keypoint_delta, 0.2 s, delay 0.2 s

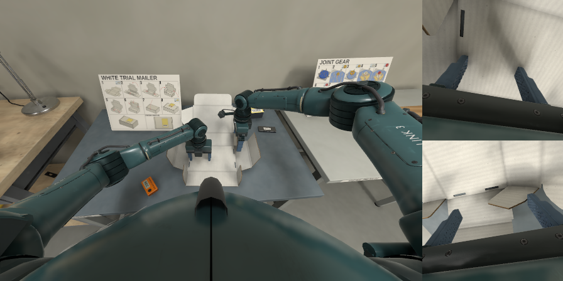R 126 510 437, 0 100 -7, 1 7 100, 110. L -54 586 381, 0 100 0, 100 0 -2, 79. Base. Head 0 50. Camera 601, 0 76 65, 100 0 0

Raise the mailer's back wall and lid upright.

R499501476500475467500513462 L502513499498503499490497499
